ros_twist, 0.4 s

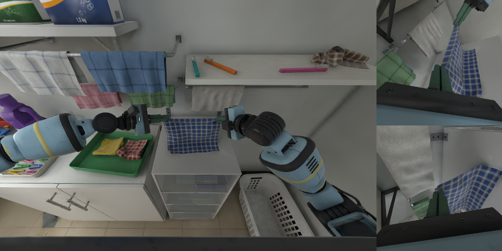R 554 -131 1057, 79 35 -51, -46 -21 -86, 2. L 561 102 1057, 48 -83 -29, -71 -17 -68, 2. Base. Head 0 43. Camera 151 0 1398, 73 0 -68, 0 -100 0

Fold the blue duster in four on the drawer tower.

right_twist: {linear: {x: 0.060, y: 0.000, z: -0.064}, angular: {x: 0.01, y: -0.02, z: -0.10}}
right_gripper: {position: 0.000}
left_twist: {linear: {x: 0.061, y: 0.000, z: -0.061}, angular: {x: 0.21, y: -0.25, z: -0.14}}
left_gripper: {position: 0.000}
cmd_vel: {linear: {x: 0.000, y: 0.000}, angular: {z: 0.000}}
head: {pan: 0.00, tilt: 0.00}
